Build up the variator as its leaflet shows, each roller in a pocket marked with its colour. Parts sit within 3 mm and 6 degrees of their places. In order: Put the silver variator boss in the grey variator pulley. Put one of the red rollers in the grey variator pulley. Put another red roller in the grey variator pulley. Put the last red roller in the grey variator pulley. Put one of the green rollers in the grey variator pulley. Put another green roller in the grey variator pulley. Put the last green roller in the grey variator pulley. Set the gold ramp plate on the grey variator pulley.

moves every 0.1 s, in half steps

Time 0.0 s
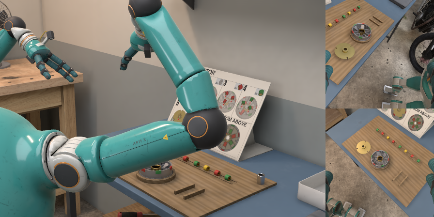C517 R491569559505572569600500493126t500425646i512574647m488574647e520585484 L417592627568561458465476409126t500575645i512426647m488426647e329612646

Rt500501500i500499500m500499500 Lt500499500i500501500m500501500
Rt500509500i500491500m500491500 Lt500491500i500509500m500509500
R500498500t500512500i500488500m500488500 L500498500t500488500i500512500m500512500
Rt500511499i500489499m500489499 Lt500489500i500511500m500511500
Rt500508499i500490499m500490499 Lt500492500i500511500m500511500
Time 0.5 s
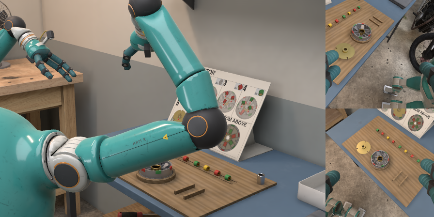C517 R491568559505572569600500493108t500437646i512562647m488562647e520584484 L417591627568561458465476409109t500564646i512438647m488438647e329612646

Rt500506500i500489500m500489500 Lt500494500i500511500m500511500
Rt500506500i500488500m500488500 Lt500494500i500511500m500511500
Rt500506500i500488500m500488500 Lt500494500i500511500m500511500
Rt500507500i500488500m500488500 Lt500493500i500511500m500511500 B502500495
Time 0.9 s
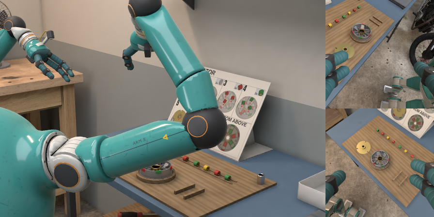C517 R491568559505572569600500493086t500445646i512548647m488548647e520584484 L417591627568561458465476409088t500556646i512451647m488451647e329612646

Rt500508500i500488500m500488500 Lt500492500i500511500m500511500 B506500483
Rt500509500i500488500m500488500 Lt500492500i500511500m500511500 B511499468
Rt500509500i500488500m500488500 Lt500491500i500512500m500512500 B516499453
Rt500509500i500488500m500488500 Lt500491500i500512500m500512500 B521499441
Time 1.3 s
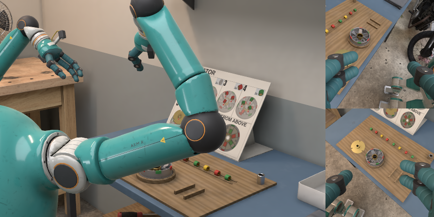C517 R495568555509572568599500487065t500453646i512535647m488535647e519584477 L425591628565561454459476412068t500547646i512463647m488463647e342612654

Rt500509500i500495500m500495500 Lt500491500i500511500m500511500 B524498433
Rt500512500i500495500m500495500 Lt500489500i500506500m500506500 B524498430
Rt500512500 Lt500488500i500504500m500504500 B523498431
Rt500501500i500498500m500498500 Lt500495500 B522498437
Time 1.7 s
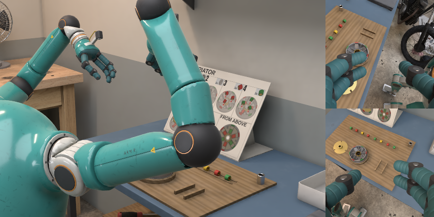C517 R506569541523572565595500467044t500466646i512527647m488527647e513584459 L452592626554561442443476422044t500535646i512474647m488474647e376612668

Rt500507498i500493498m500493498 Lt500493498i500507498m500507498 B519498447
Rt500505500i500499500m500499500 Lt500495500i500500499m500500499 B514499461
Rt500508499i500496499m500496499 Lt500493498i500503499m500503499 B508500476
Rt500499501i500503501m500503501 Lt500498500i500497501m500497501
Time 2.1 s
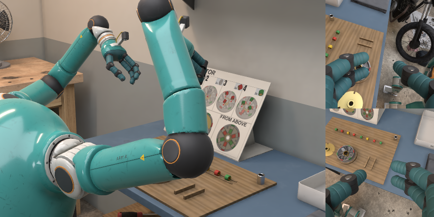C517 R512569529532572561589500454032t500474645i512523646m488523646e509584449 L472592621545561434432476431032t500526645i512477646m488477646e399612674

Rt500500501i500502501m500502501
hold
Rt500501500i500501500m500501500
hold
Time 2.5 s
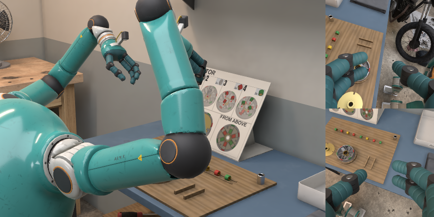C517 R512568529532572561589500454034t500474646i512525647m488525647e508584449 L472591621545561435432476431033t500526645i512475647m488475647e399612674

hold
hold
R500498500 L500498500
R498486498e498488498 L498486500e505492497
R497470497500500498500e495470495 L498468498500500498500e508478493
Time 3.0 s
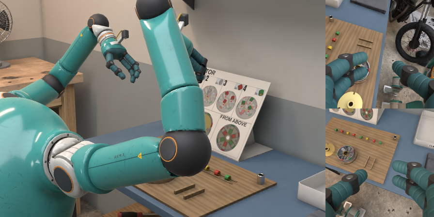C517 R512566528532572561589500454034t500474646i512525647m488525647e508583449 L472589621545561435432477431033t500526645i512475647m488475647e399611673

R497454497e490454492 L498452498e506460491
R497446497e486446491 L498444498e506450491
R498444500502500500500e484444490 L498444500502500500500e506450491
R498448500e484446488 L498448500e502450490
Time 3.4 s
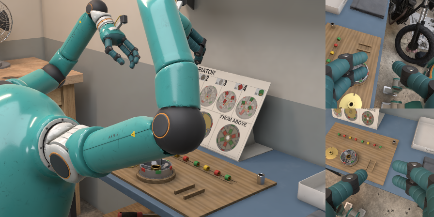C517 R511554528533572562589499454034t500474646i512525647m488525647e505572447 L471577621546561435431478431033t500526645i512475647m488475647e401602672

R500454500e485448486 L500452500e496452491
R500456500e483448486 L500458500e492454490
R503466503e485452484 L502468500e490462488
R505484503498500502500e491466486 L503486503498500502500e488476489
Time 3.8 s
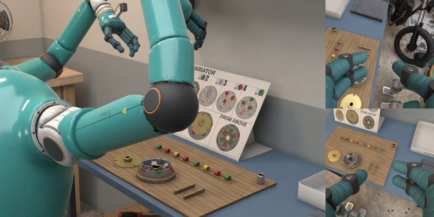C517 R511546528533572562589500454034t500474646i512525647m488525647e502561444 L471569621546561435431478431033t500526645i512475647m488475647e400592669

R507500504 L505502505e493494494
hold
L502502500
hold
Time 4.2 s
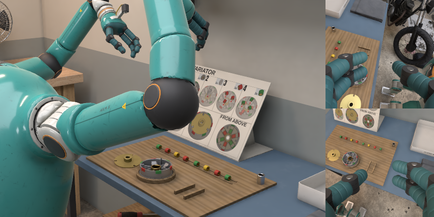C517 R512547529532573561589500454034t500474646i512525647m488525647e501559443 L472570621545560434431476431033t500526645i512475647m488475647e399591668

hold
E506502
E527510
E556522
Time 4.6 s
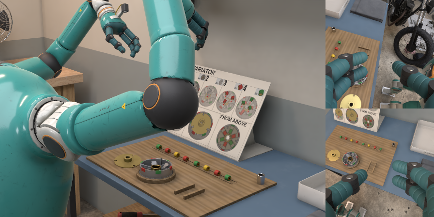C517 R512547529532572561589500454034t500474646i512525647m488525647e501559443 L472570621545560434431476431033t500526645i512475647m488475647e399591668

E582532
E590535
E575529
hold
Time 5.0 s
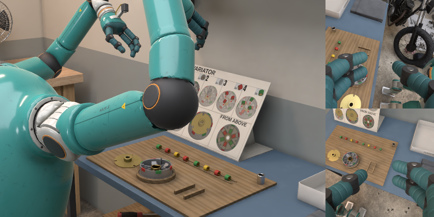C517 R512547529532572561589500454034t500474646i512525647m488525647e501559443 L472570621545560434431477431033t500526645i512475647m488475647e399591668

hold
hold
hold
hold
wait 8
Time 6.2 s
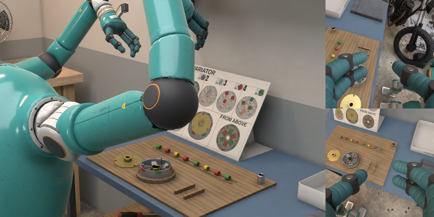C517 R512547529532572561589500454034t500474646i512525647m488525647e501559443 L472570621545560434431477431033t500526645i512475647m488475647e399591668

Re509504505
R500502503
R509514512e521514512 L498508516500498500500
R521534522498502499500e531524519 L496520535502494501500
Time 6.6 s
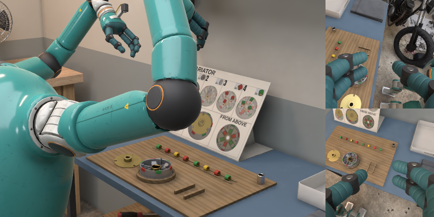C517 R513548529532572561589500454034t500474646i512525647m488525647e504561444 L472570622546561435432477431033t500526645i512475647m488475647e398592668

R533556536498506496500e537536521 L494524543503484500500
R541572545499508494500 L494522541504472498500
R546578548499508494500 L492520537506464499500
R548580550498508493500 L493520535506462499500
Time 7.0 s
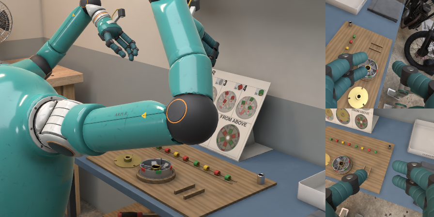C517 R520560537537572559587497450034t500474646i512525646m488525646e511569449 L471575630555562443443479421033t500526645i512475647m488475647e388594670

R548580550499510492500 L493518535507462498500
R548580552499510492500 L492520537507464498500
R548580552498510493500 L492520537506464499500
R549580551498510493500 L495522536506464499500
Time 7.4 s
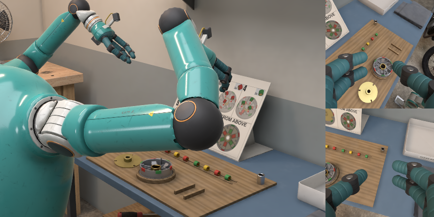C517 R530577548544571555583492444034t500474646i512525646m488525646e514572452 L469579638568564464466483407033t500526645i512475647m488475647e376593671

R549580551499508492500 L496520535506462499500
R548582552499508492500 L496520535507462498500
R549582551499510492500 L493520535507464498500
R549580551499510492500 L495522536506464499500
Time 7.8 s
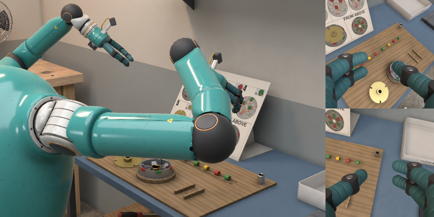C517 R541594559551569551578487439034t500474646i512525646m488525646e522583462 L469584646576564487493488401033t500526645i512475647m488475647e367592671

R549580551498510493500 L495522536506462499500
R549580551498510493500 L496522535506462499500
R549580551499510492500 L496520535507464498500
R549582551499508492500 L496520535505464496500
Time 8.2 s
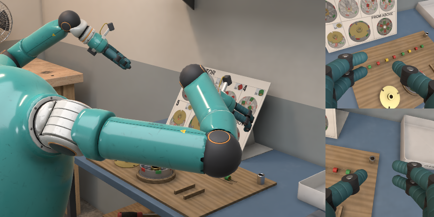C517 R553614571559566546572482434034t500474646i512525646m488525646e526596473 L467589656576563514524493403033t500526645i512475647m488475647e363589670

R549582551499508492500 L496522535504464498500
R549582551499510492500 L496522535506462499500
R550582549499510492500 L497520536507462498500
R549580548498510493500 L497520536507464498500
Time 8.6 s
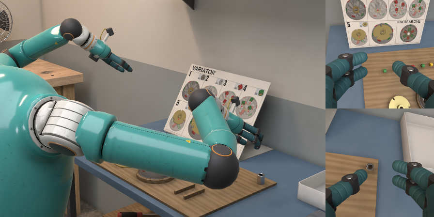C517 R563631582565563541567477429034t500474646i512525646m488525646e527608485 L466594664570561537549496413033t500526645i512475647m488475647e364589671

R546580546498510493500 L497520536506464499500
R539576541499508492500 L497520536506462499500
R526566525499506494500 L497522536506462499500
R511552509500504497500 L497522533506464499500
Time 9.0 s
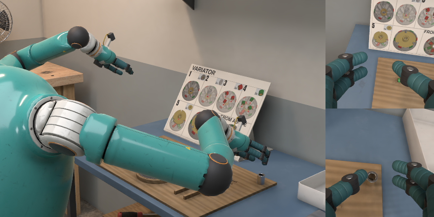C517 R571647591570561537562473426034t500474646i512525646m488525646e525617495 L465598673557559557571499429033t500526645i512475647m488475647e370591671

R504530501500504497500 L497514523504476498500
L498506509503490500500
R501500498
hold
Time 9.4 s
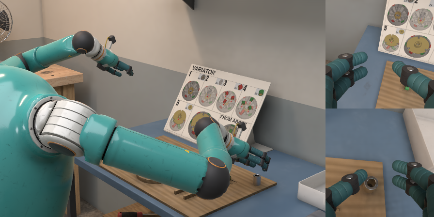C517 R572651591572560535560473425034t500474646i512525646m488525646e525619496 L465600676551557564578500438033t500526645i512475647m488475647e374592671

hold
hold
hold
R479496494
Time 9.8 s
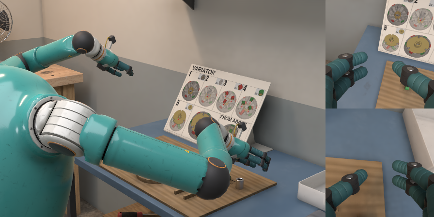C517 R572651591572560535560473425034t500474646i512525646m488525646e525619496 L465600676551557564578501438033t500526645i512475647m488475647e374592671

R459494488
R442498483
R438504482
R445508483
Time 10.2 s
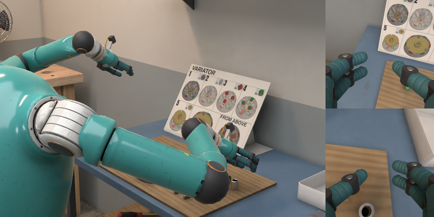C517 R561651587572560535560473425034t500474646i512525646m488525646e524620492 L465600675551557564578500437033t500526645i512475647m488475647e374592671

R460508486
R478508493
hold
hold
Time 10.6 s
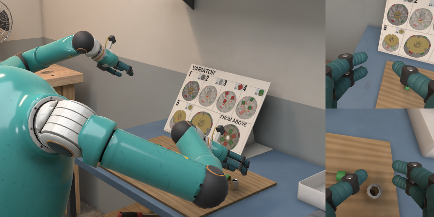C517 R555652585572560535560472425034t500474646i512525646m488525646e523622491 L465600676551558564578500437033t500526645i512475647m488475647e374592671

hold
R494510498t500502500i500499500m500499500e504494495
R488520496500498500500t500506498i500496499m500496499e508482493
R486526495t500502500i500499500m500499500e512470494
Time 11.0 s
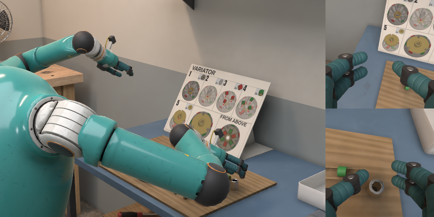C517 R554654585571560536560472425030t500476645i512524646m488524646e524620490 L465600676551558564578501437033t500526645i512475647m488475647e374592671

R488528496t500504499i500497499m500497499e513464500
R494526498t500498501i500500501m500500501e512468504
R498520499e509474505
Re506484502
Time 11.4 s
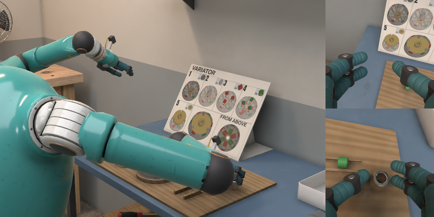C517 R552660584571560536561472425029t500477645i512523647m488523647e526614491 L465600676551558564578501437033t500526645i512475647m488475647e374592671

hold
R500502500
hold
Rt500504500i500495500m500495500
Rt500511500i500494500m500494500
Rt500505500i500494500m500494500
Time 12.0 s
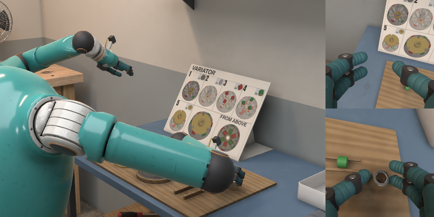C517 R552660584571560536561472425022t500480646i512520647m488520647e526613491 L465600676551558564578500437033t500526645i512475647m488475647e374592671

Rt500506500i500494500m500494500
Rt500502499i500499499m500498499
Rt500505498i500498499m500496498
Rt500507497i500497498m500494497
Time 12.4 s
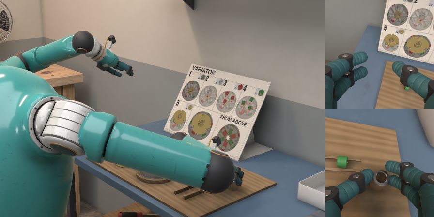C517 R552660584571560536561472425017t500483646i512515647m488519648e526613491 L465600676551557564578500437033t500526645i512475647m488475647e374592671

Rt500506498m500494498
hold
Ri500499500m500493498
hold
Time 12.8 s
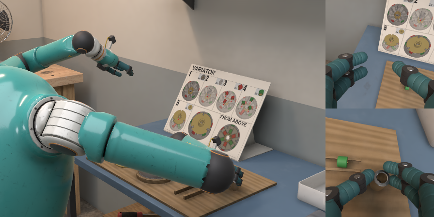C517 R552660584571560536561472425014t500485645i512513645m488519647e526613491 L465600676551557564578500437033t500526645i512475647m488475647e374592671

R500494500
R500474500500496500500
R497450500502492501500
R478434508502490501500
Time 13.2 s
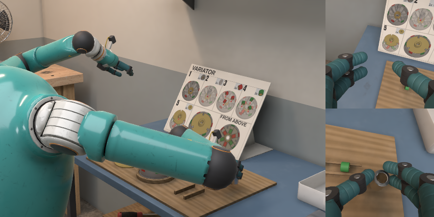C517 R552655584570560538563473427014t500485645i512512645m488519647e527610490 L465600676551558564578500437033t500526645i512475647m488475647e374592671

R455432518500488500500
R431452530498486499500
R413478536500486500500
R402494541500488500500
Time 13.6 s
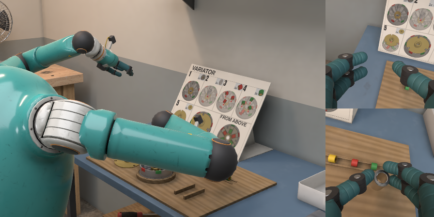C517 R536644591566560545570473434014t500485645i512512645m488519647e528608495 L465600676551558564578501437033t500526645i512475647m488475647e374592671

R402498541500488500500
R400500541500486500500
R402500541500486500500
R401500542500486500500e487500579
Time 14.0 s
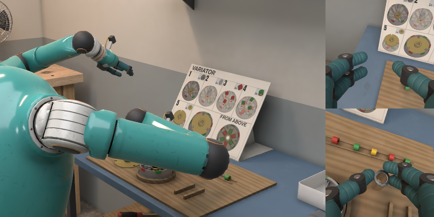C517 R514645600561560552577473442014t500485645i512512645m488519647e526613509 L465600676551558564578501437033t500526645i512475647m488475647e374592671

R402500541500486500500e489470585
R406502539500486500500e488452587
R416510533500488500500e485450582
R444520523500490500500e487464556
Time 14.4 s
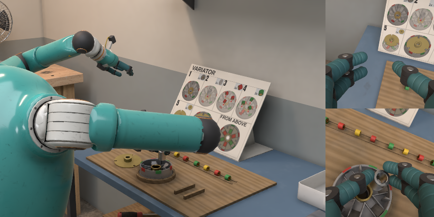C517 R497645607557560557581472448014t500485645i512512645m488519647e523605528 L465600676551557564578501438033t500526645i512475647m488475647e374592671

R471526511499492502500e493490525
R490520503e498504506
Re500504500
hold
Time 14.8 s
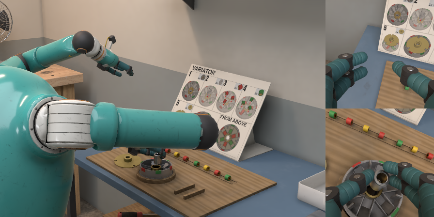C517 R493649608554560558583473451014t500485645i512512645m488519647e522604531 L465600675551557564578501437033t500526645i512475647m488475647e374592671

hold
R494504501497500498500e496492512
R490508500495500496500e491486521
R492510501495500496500e492486519
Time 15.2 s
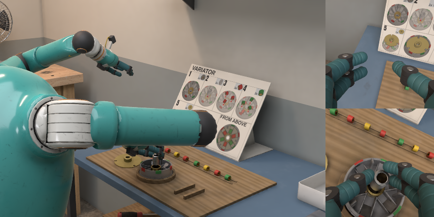C517 R492650608555561557582470452014t500485645i512512645m488519647e521602533 L465600676551557564578501437033t500526645i512475647m488475647e374592671

R497510500e496486512
R500510500e498488509
R501510498e499488507
R500514500e499490507
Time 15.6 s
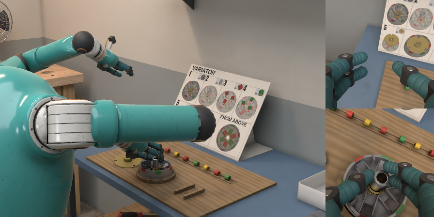C517 R492653608556561557582469452014t500485645i512512645m488519647e520600535 L465600676551558564578501437033t500526645i512475647m488475647e374592671

R500514500e498492506
R500514500e498498503
R500514500
R500508500
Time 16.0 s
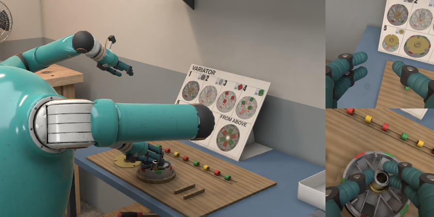C517 R492656608556561557582469452014t500485645i512512645m488519647e520599536 L465600676551557564578501437033t500526645i512475647m488475647e374592671

R500504500
hold
hold
Rt500503499m500494498
Rt500501500m500498500
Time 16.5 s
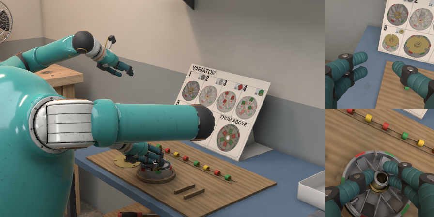C517 R492656608556561557582469452014t500484645i512512645m488519647e520600536 L465600676551558564578501437033t500526645i512475647m488475647e374592671

Rt500499500i500501500m500501500
Rt500498500i500503500m500502500
Rt500497500i500504500m500503500
Rt500496500i500505500m500504500
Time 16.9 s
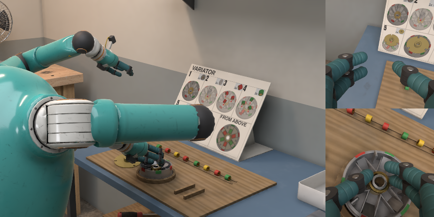C517 R492656608555561557582469452019t500482646i512515645m488521647e520600536 L465600676551557564578500437033t500526645i512475647m488475647e374592671

Rt500495500i500506501m500502500
Ri500505501m500500499
Ri500504501
hold
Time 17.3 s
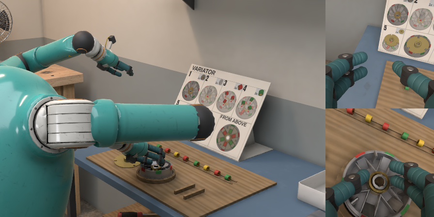C517 R492656608556561557582469452027t500477646i512521646m488522646e520600536 L465600676551558564578500437033t500526645i512475647m488475647e374592671

hold
hold
R500476500 L513516493502502501500t500496500i500505500m500505500
R501450498502502501500 L526534482502504504500
R511426493505508504500 L539552472505510506500t500496500i500505500m500505500
